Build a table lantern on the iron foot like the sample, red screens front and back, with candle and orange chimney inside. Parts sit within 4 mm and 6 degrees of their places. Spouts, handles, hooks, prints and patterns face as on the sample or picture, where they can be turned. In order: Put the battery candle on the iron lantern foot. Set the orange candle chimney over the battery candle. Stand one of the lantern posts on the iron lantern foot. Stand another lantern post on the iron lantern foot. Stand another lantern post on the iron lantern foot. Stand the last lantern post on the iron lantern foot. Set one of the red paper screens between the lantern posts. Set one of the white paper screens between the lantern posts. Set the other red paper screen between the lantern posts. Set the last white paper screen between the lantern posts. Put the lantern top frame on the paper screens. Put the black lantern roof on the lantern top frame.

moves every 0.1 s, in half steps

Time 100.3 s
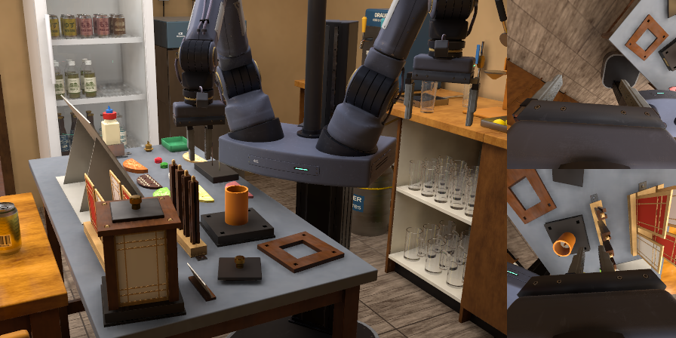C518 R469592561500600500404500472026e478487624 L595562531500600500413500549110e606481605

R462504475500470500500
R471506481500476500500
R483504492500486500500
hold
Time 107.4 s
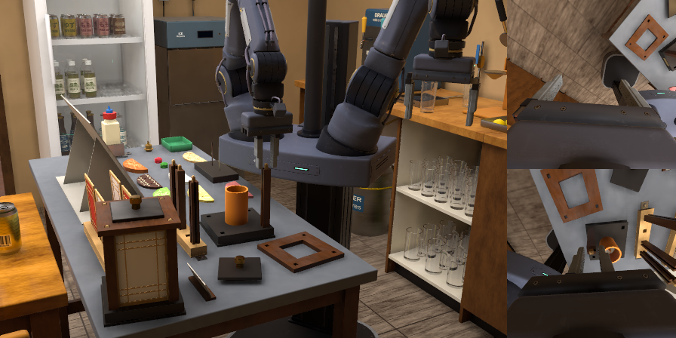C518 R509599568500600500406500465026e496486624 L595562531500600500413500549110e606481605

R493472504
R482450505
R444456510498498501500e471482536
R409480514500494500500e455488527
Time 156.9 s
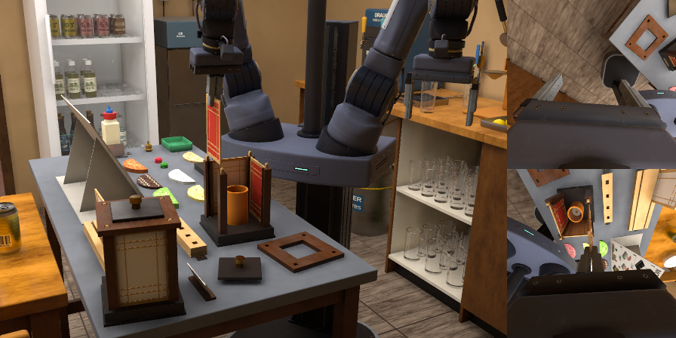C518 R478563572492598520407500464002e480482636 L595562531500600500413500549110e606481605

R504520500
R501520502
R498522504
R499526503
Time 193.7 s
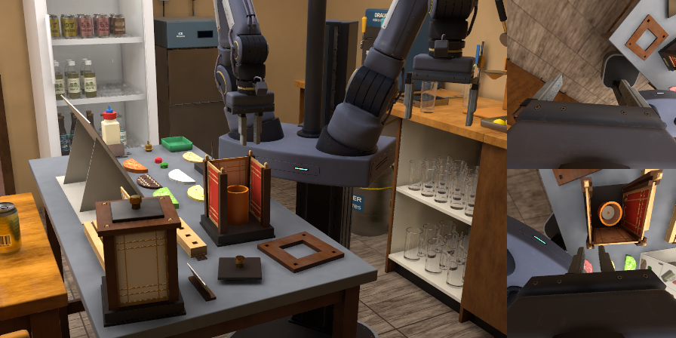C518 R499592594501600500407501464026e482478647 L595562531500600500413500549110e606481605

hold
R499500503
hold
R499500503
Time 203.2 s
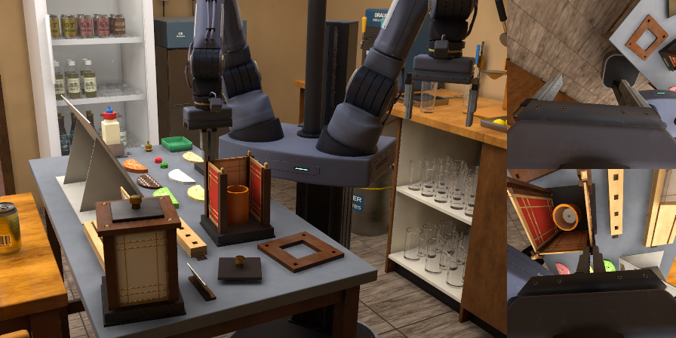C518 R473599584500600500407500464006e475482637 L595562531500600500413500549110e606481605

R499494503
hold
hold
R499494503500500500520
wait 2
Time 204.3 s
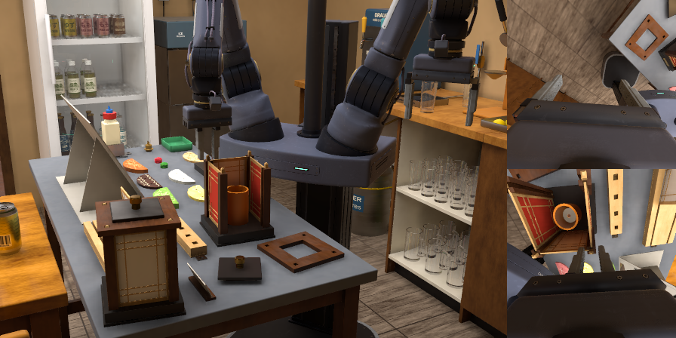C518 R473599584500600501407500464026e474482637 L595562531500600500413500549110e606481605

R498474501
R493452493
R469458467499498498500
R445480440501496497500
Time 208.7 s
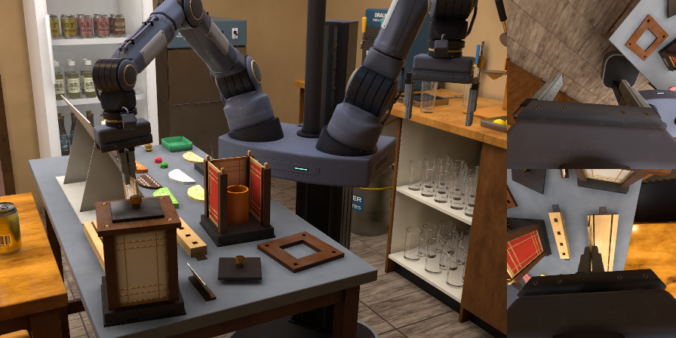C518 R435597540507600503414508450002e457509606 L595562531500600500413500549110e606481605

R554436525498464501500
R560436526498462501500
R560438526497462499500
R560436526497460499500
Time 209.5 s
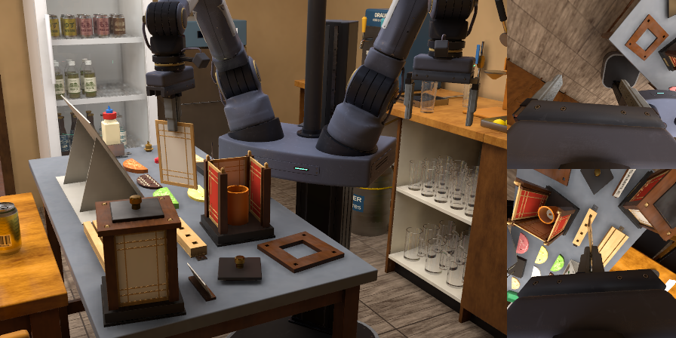C518 R459570550504600501454503411002e466490624 L595562531500600500413500549110e606481605

R557440525500462500500
R558450524498462501500e521480529
R558462527498462501500
R561478527498460501500
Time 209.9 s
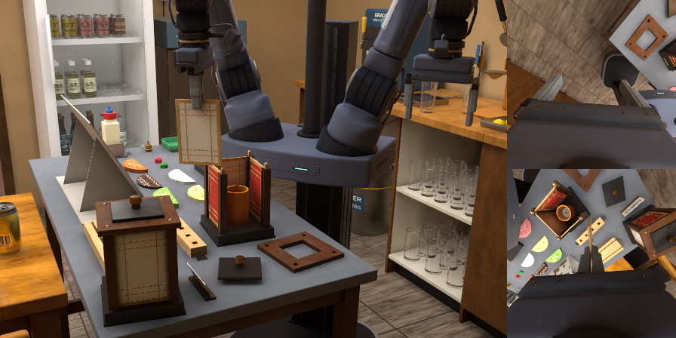C518 R470560554503600501477502403002e470486631 L595562531500600500413500549110e606481605

R558490527498460501500
R557496525498460501500
R560498526498460501500
R557500525498462501500
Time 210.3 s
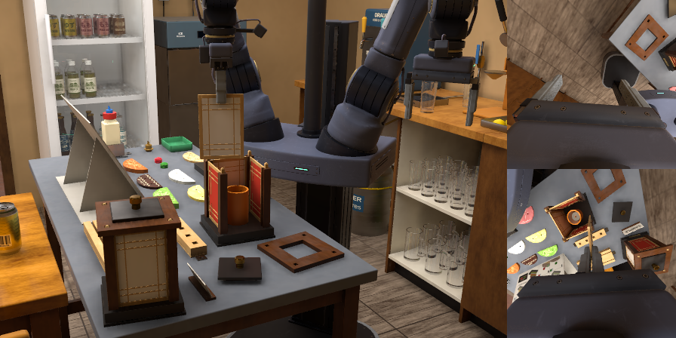C518 R485558559501600501511501401002e471484635 L595562531500600500413500549110e606481605

R557502525498462501500
R550512522500468500500
R538520518500476500500
R519516511500486500500
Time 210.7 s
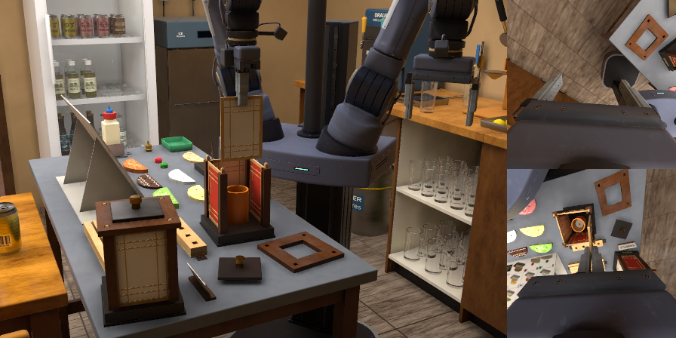C518 R495561563501600500534500406002e473483636 L595562531500600500413500549110e606481605

hold
hold
R499498503500500500500
hold
R502504503
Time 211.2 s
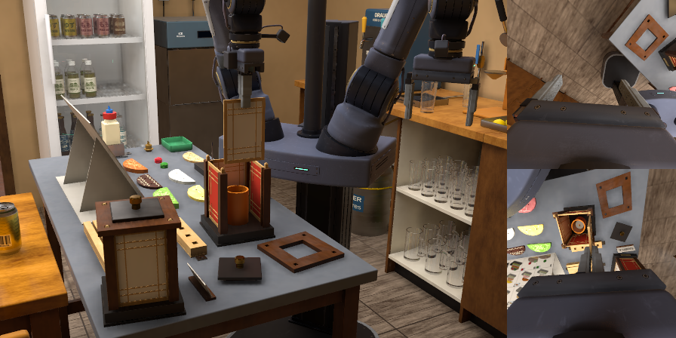C518 R496562564500600500536500407002e473483636 L595562531500600500413500549110e606481605

R503510505
hold
R499502503
R499500503
hold
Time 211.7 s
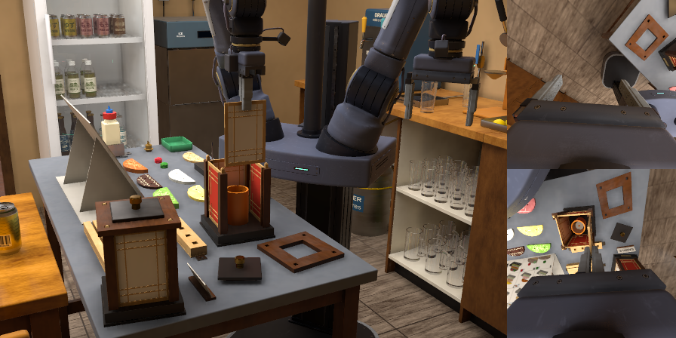C518 R497563564500600501536500407002e473483635 L595562531500600500413500549110e606481605

hold
hold
R499506503
R499512503
R499516503
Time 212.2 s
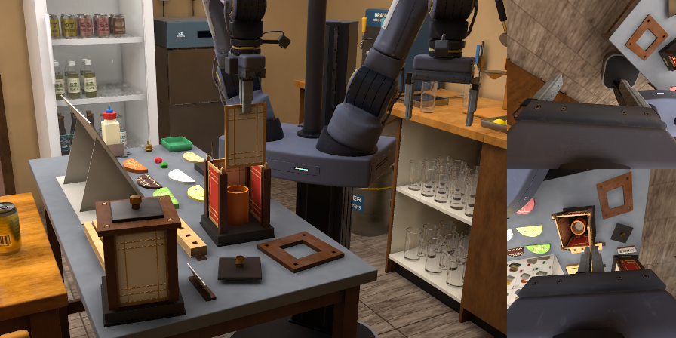C518 R497565564500600501536500407002e473483635 L595562531500600500413500549110e606481605

R499514503
R499514503
R498514504
R498510504
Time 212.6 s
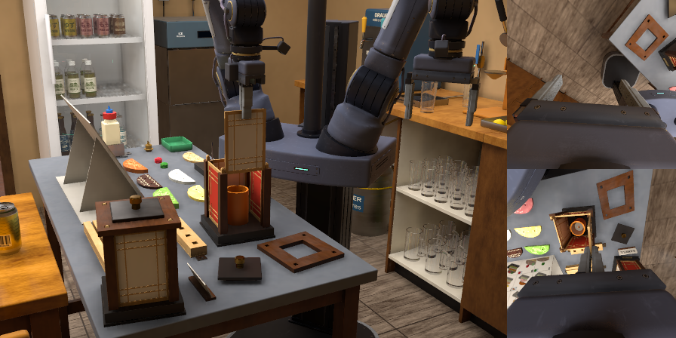C518 R497569564500600501536500407002e473483634 L595562531500600500413500549110e606481605

hold
hold
hold
R499526503
R499556503
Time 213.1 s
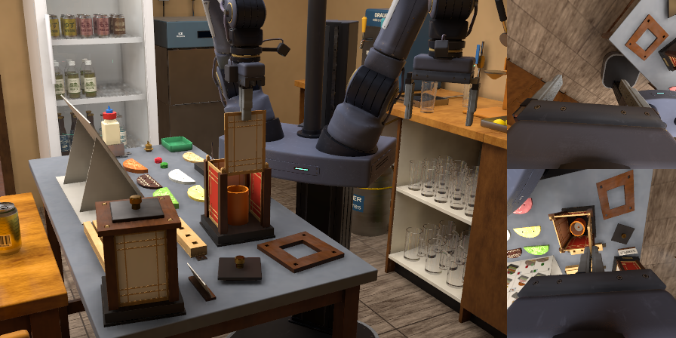C518 R497571564500600500536500407002e473484633 L595562531500600500413500549110e606481605

R499574503
R501576502
R500578504
R500576504
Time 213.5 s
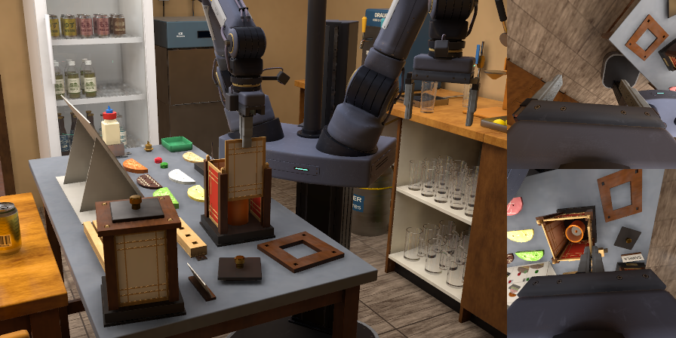C518 R497587564500600501536501407002e474487626 L595562531500600500413500549110e606481605

R499576503e511520462
R499570503
R500558504
R499540503
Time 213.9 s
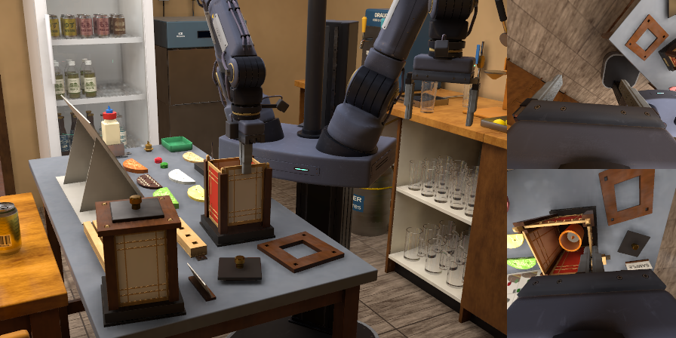C518 R497602564500600500536501407002e476491619 L595562531500600500413500549110e606481605

R499518503
R499504503
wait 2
R499500503500500500522
hold
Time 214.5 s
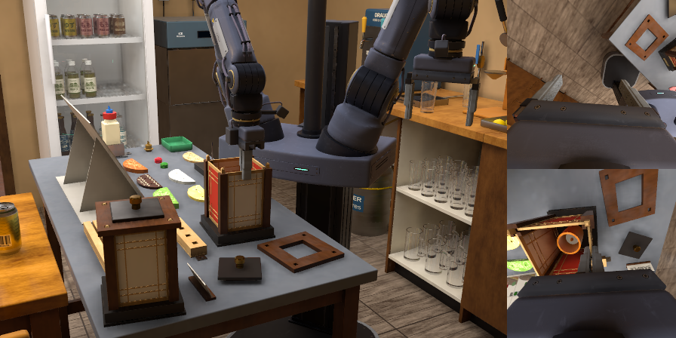C518 R497605564500600500536500407002e476492617 L595562531500600500413500549110e606481605

hold
hold
hold
hold
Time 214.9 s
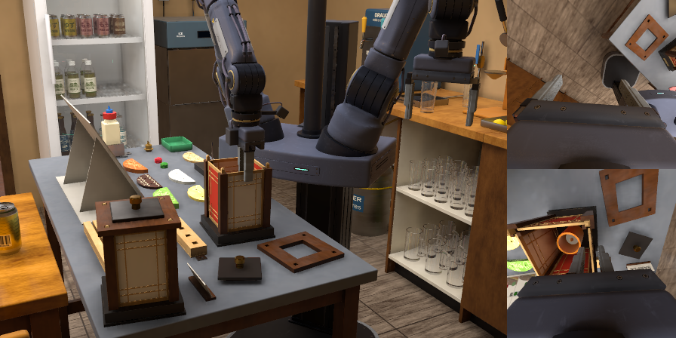C518 R497605564500600501536501407024e476492617 L595562531500600500413500549110e606481605

hold
hold
R499472503
R504446500500498500532
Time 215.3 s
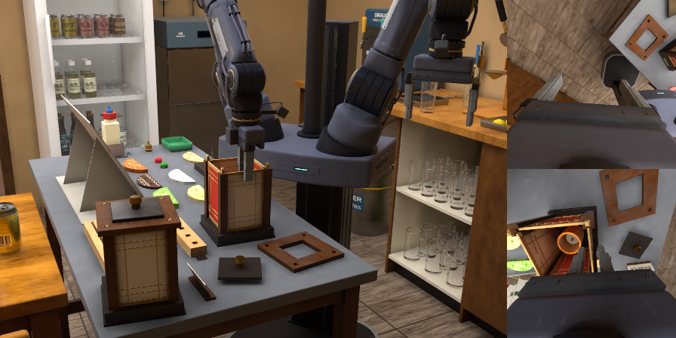C518 R497603564500600501536501407024e475491618 L595562531500600500413500549110e606481605

R525432484499496498500
R548436467500492500500
R567460452500490500500
R578490444500488500500
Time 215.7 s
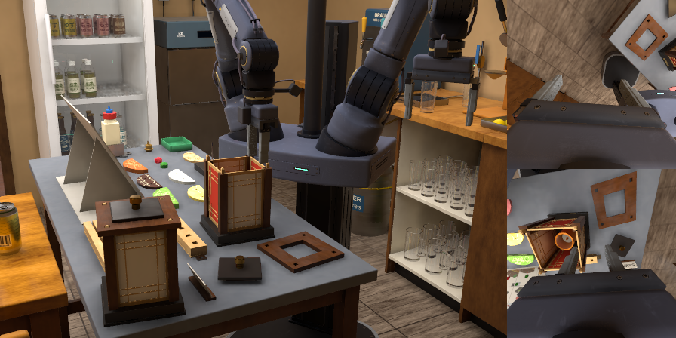C518 R506591557500600500541500409056e479491618 L595562531500600500413500549110e606481605

R568536451500490500500
R557568459498492501500
R549586466497494499500
R546586468499494498500
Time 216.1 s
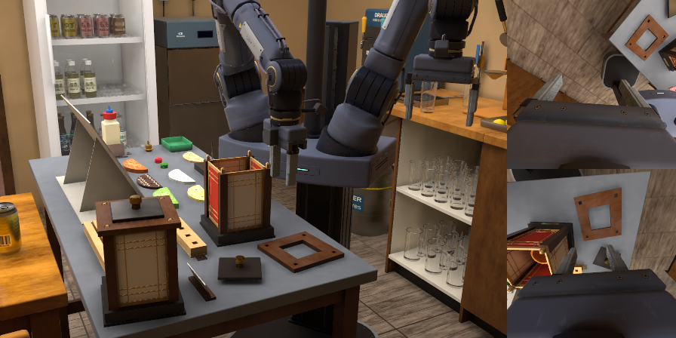C518 R519603547500600500546501411056e488500605 L595562531500600500413500549110e606481605

R546588468500492500500
R544586469498492501500e547566448
R547588470497492499500e549572451
R546586468499494498500e546576456
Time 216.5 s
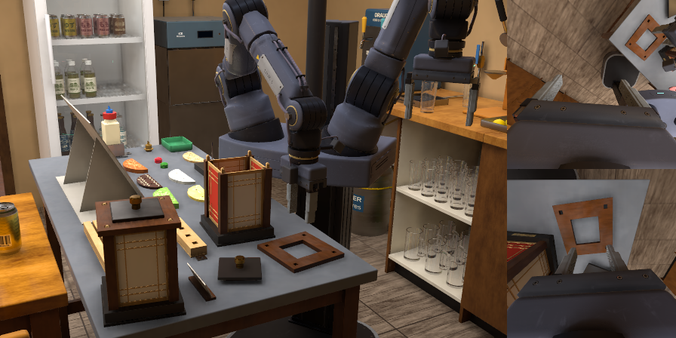C518 R529622540499600501551501414056e497515593 L595562531500600500413500549110e606481605

R539574472499494498500
R532560477
R518534488
R506510498
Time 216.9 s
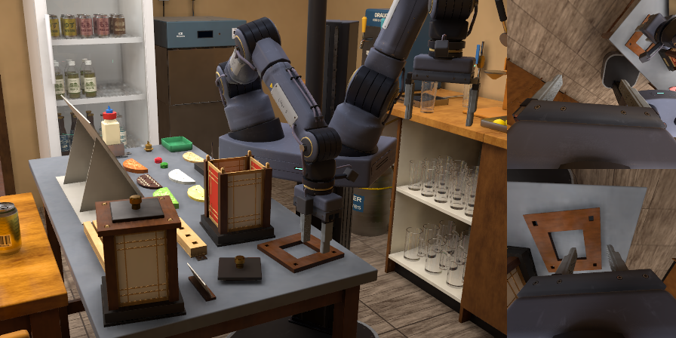C518 R535635535500600501554501416056e503527587 L595562531500600500413500549110e606481605

hold
hold
R498516501
R499534498497498499500
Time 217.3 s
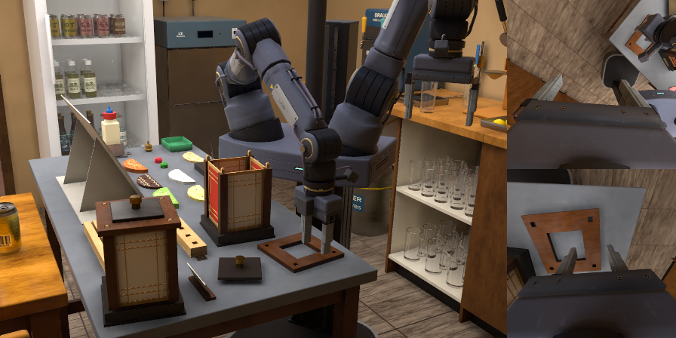C518 R536636534500600500554500416056e504528587 L595562531500600500413500549110e606481605

R499540498
R500532500
R499520503
hold
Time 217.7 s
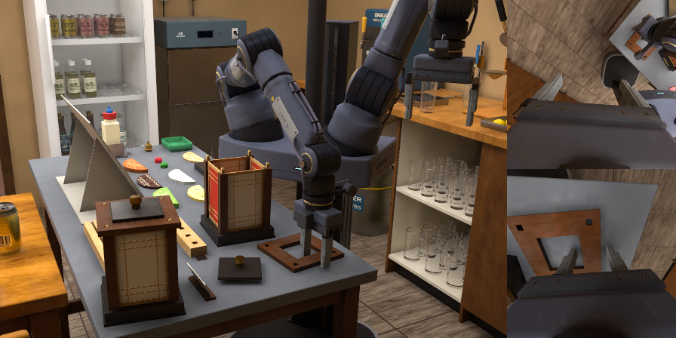C518 R536643534500600499554499416056e505533585 L595562531500600500413500549110e606481605

hold
R498496501500500500469
hold
R499498503
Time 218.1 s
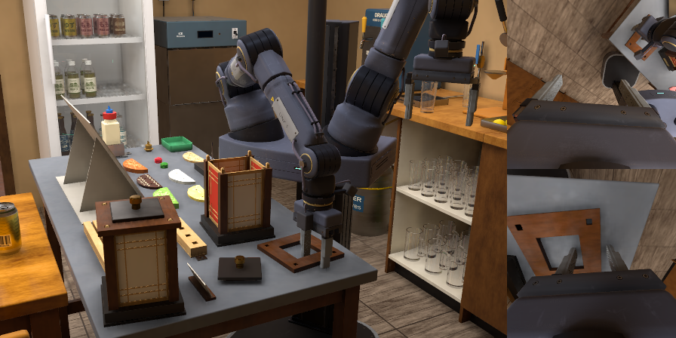C518 R536643534500600499554499416056e504533585 L595562531500600500413500549110e606481605

hold
hold
hold
hold
hold
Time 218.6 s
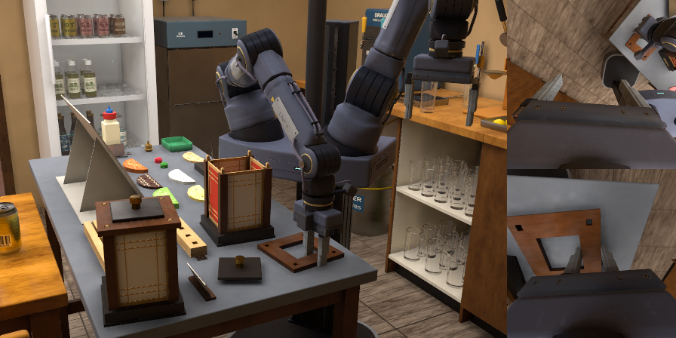C518 R536643534500600499554499416035e504533585 L595562531500600500413500549110e606481605

R498472504
R498442504
R494412506500502500500
R491394508
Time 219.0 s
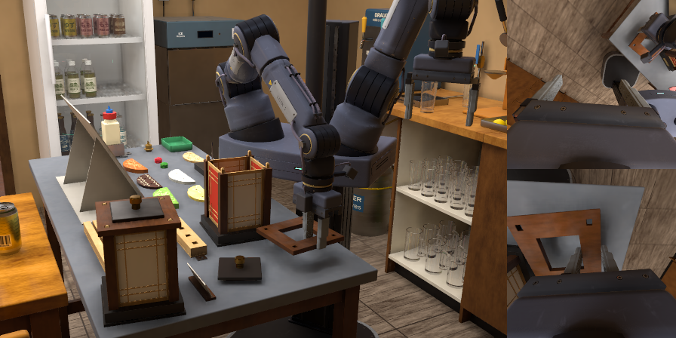C518 R535630535500600499554499416035e503526588 L595562531500600500413500549110e606481605

R488386510
R489388512501502502500
R489390512
R487388513500502500500
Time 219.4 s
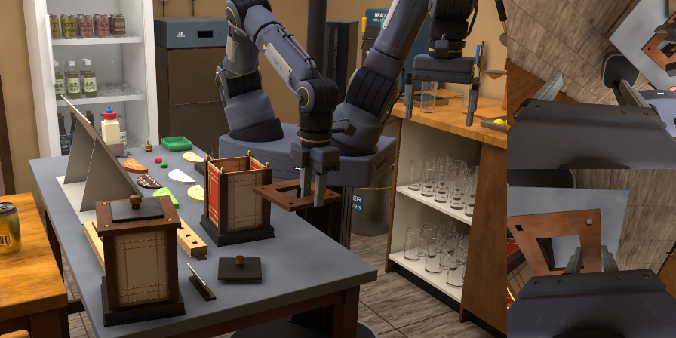C518 R532606537500600499553499415035e498511596 L595562531500600500413500549110e606481605

R481392515500502500500
R473402520500504500500
R450438540502508499500
R422478560502512499500
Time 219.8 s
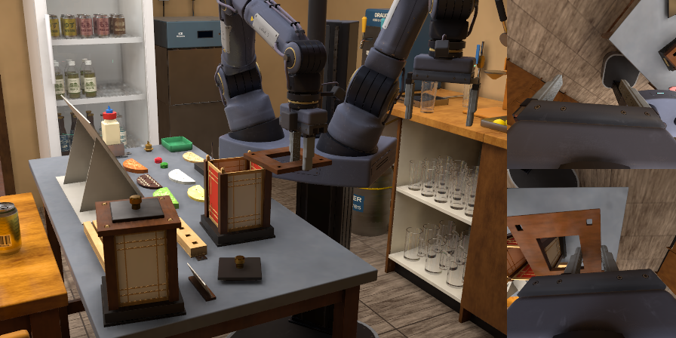C518 R524590543501600499549499413035e491500605 L595562531500600500413500549110e606481605

R407498570501512502500e448454555
R408500571501512502500e452458558
R411500572503514501500e450462559
R413500568502514499500e453470557
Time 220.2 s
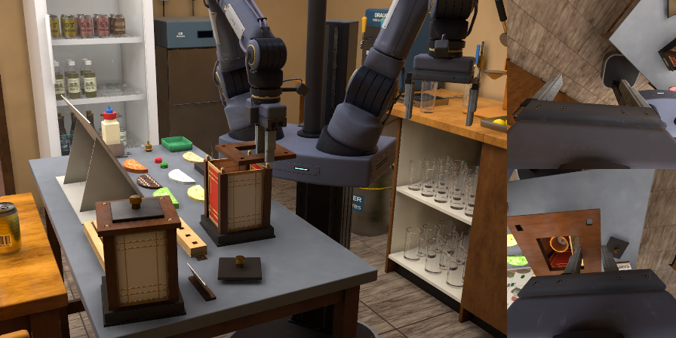C518 R505590558500600500540500408035e480491617 L595562531500600500413500549110e606481605

R427510557500510500500
R450518540501506502500
R472514523
R491504508
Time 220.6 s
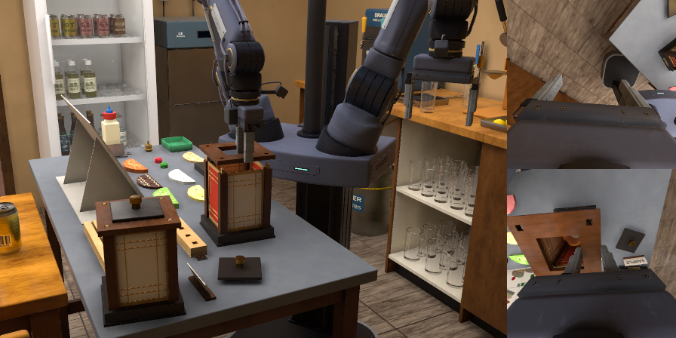C518 R496593565500600500536500407035e474488624 L595562531500600500413500549110e606481605

hold
hold
R501504502
R501510502
R501514502
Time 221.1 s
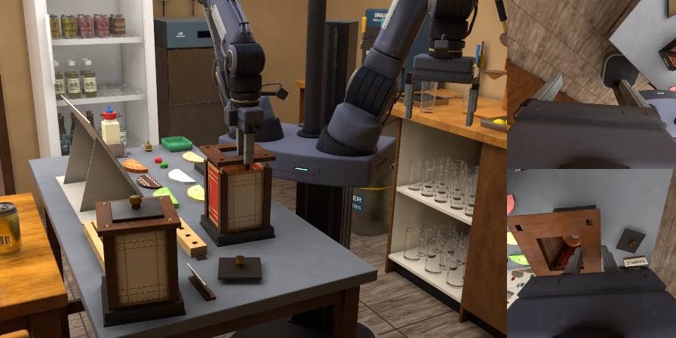C518 R496594564500600500536500407035e474488623 L595562531500600500413500549110e606481605

R501514502
R499514503
R499514503
R499516503
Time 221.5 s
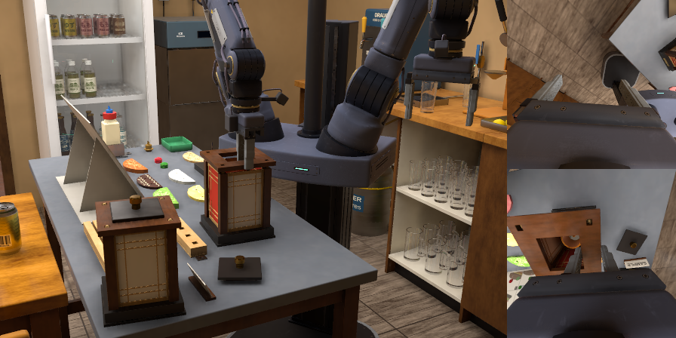C518 R496597564500600500536500407035e475489621 L595562531500600500413500549110e606481605

R499518503
hold
hold
hold
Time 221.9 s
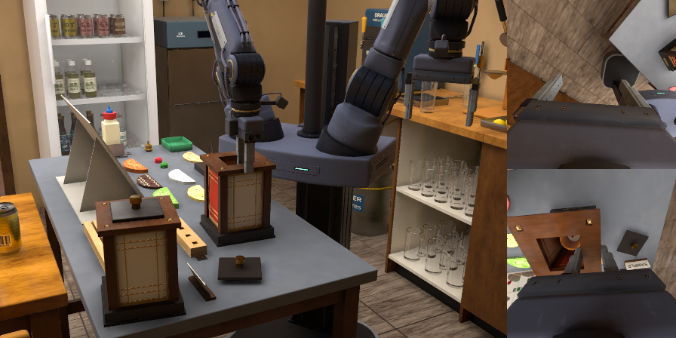C518 R496599564500600500536500407035e475490620 L595562531500600500413500549110e606481605

R499504503501498502521
hold
hold
R499504506498500501500
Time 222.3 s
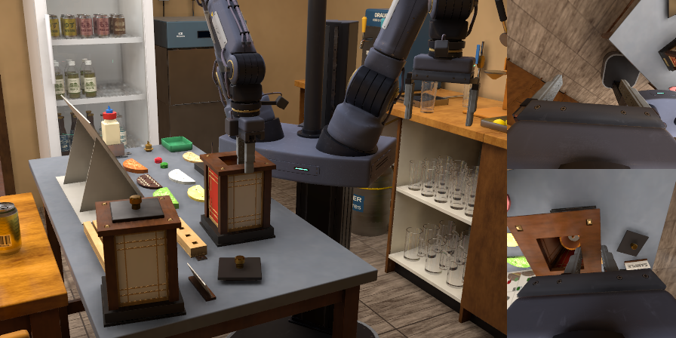C518 R496599564500600500537500407035e475490620 L595562531500600500413500549110e606481605

hold
hold
hold
hold
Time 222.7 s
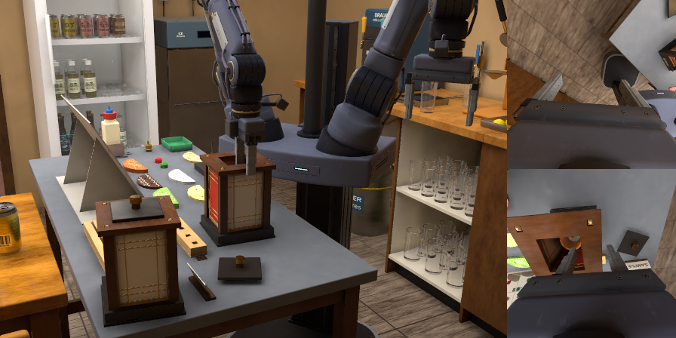C518 R496600564500600500537500407056e475490620 L595562531500600500413500549110e606481605

R499476506
R495458510500500500540
R487464532500500500540
R479484552500500500540
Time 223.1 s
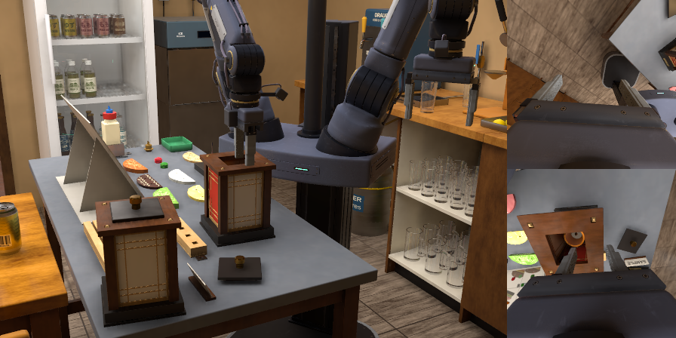C518 R495594567500600500537500407056e474487625 L595562531500600500413500549110e606481605

R477498556500500500540
R479506549500500500529
R486514530
R494520513
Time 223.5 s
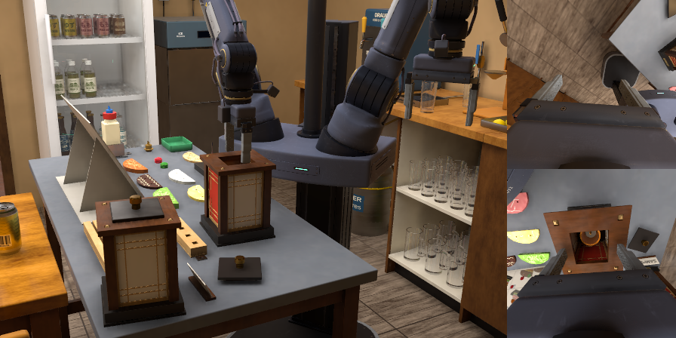C518 R491595576500600500537500407098e471485632 L595562531500600500413500549110e606481605

R499522503
R501518502
hold
R499518503
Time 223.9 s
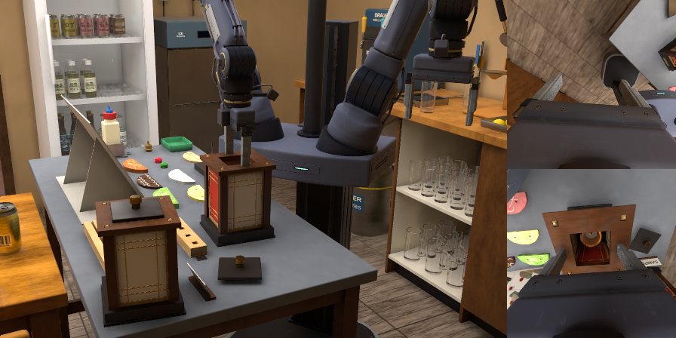C518 R491597576500600500537500407098e471485631 L595562531500600500413500549110e606481605

hold
hold
R499524503500500500500
R499528503
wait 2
R500534504
R500540504
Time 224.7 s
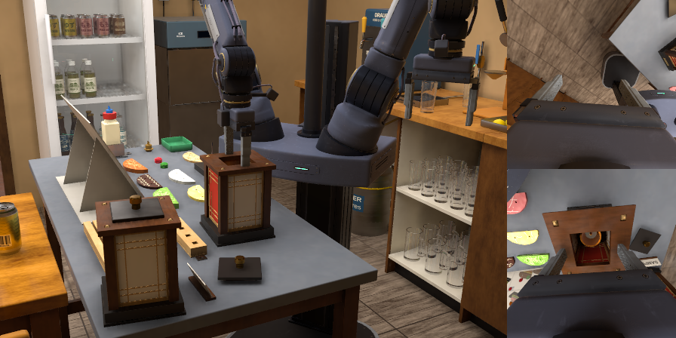C518 R491597576500600500537500407098e471486630 L595562531500600500413500549110e606481605

R500500500500500500500
hold
R499502498
hold
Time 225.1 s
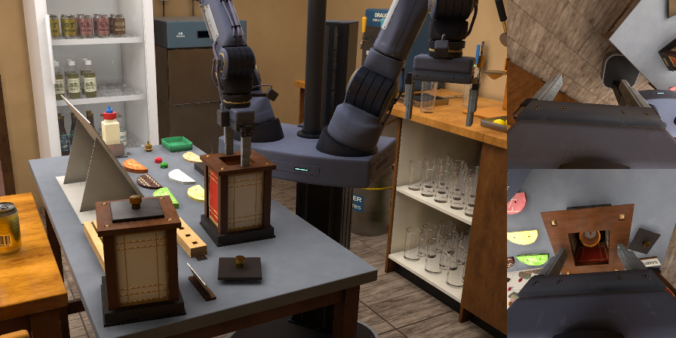C518 R491597576500600500537500407098e470486631 L595562531500600500413500549110e606481605

hold
R501480490500504500500 L499500503
R500464471500510500460
R503468438500520500460
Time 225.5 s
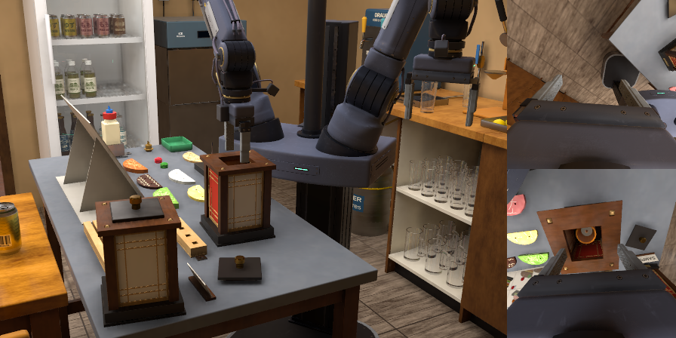C518 R491592571500600500532500405098e471486631 L595562531500600500413500549110e606481605

R506486413500530500460
R507498397500536500500
R505500397498534501460
R504502400498534501466
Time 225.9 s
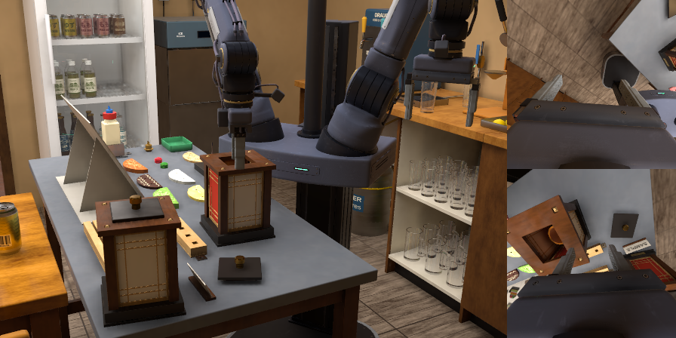C518 R492592549500600501508501400058e475492617 L595562531500600500413500549110e606481605

R505510401498534501500
R505540420497528499500
R504572440497520499500
R499592455497516499500
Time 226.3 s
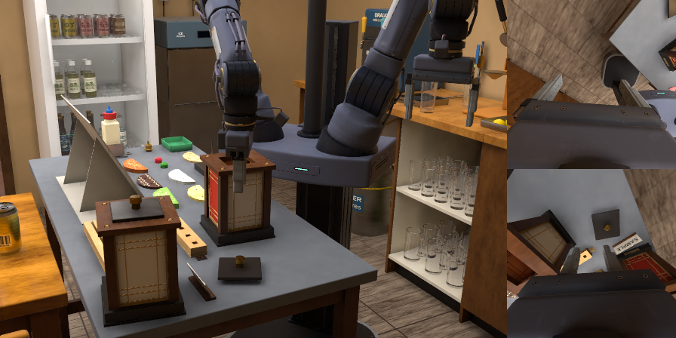C518 R493602533500600500489500401044e480504602 L595562531500600500413500549110e606481605

R500596460498514501500
R500598460500514500500
R503596460499514498500
R500582467497512499500
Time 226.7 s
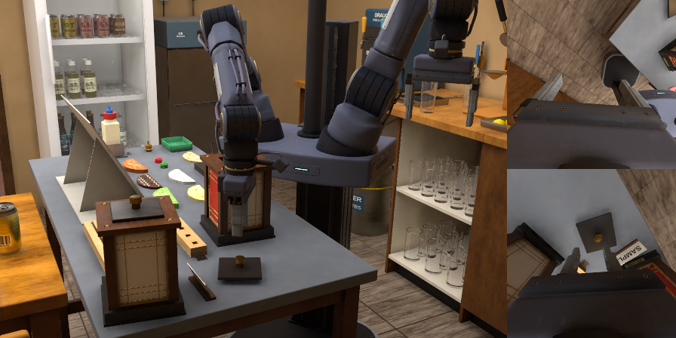C518 R494623524500600501478501402044e482520591 L595562531500600500413500549110e606481605

R500566474498510501500
R500534486
R501512497
hold
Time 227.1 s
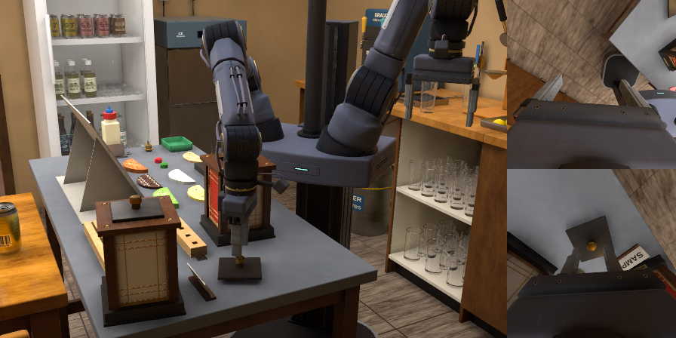C518 R494630521500600500475500403044e484528586 L595562531500600500413500549110e606481605

hold
R499514503499500498500
R499532503
R498542501497500499500e508524490
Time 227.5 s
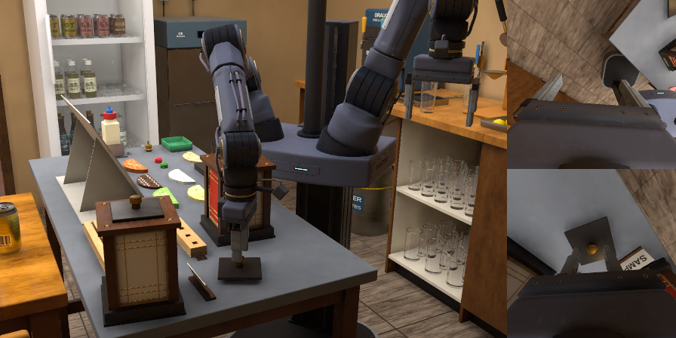C518 R494634521500600500475500403044e484530586 L595562531500600500413500549110e606481605

R500536500
R501520502
R499506503
hold
R499498503500500500467
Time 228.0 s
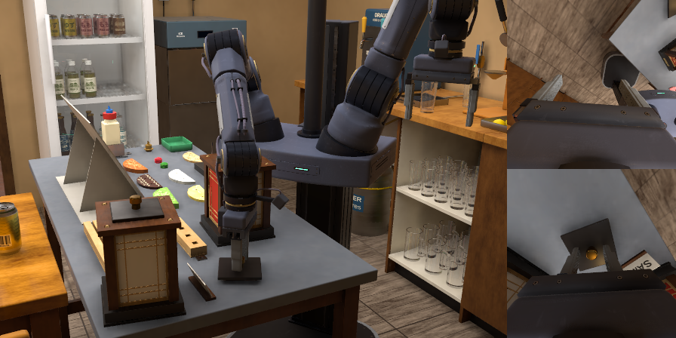C518 R494638521500600499475499403044e485533584 L595562531500600500413500549110e606481605

hold
hold
hold
hold
hold
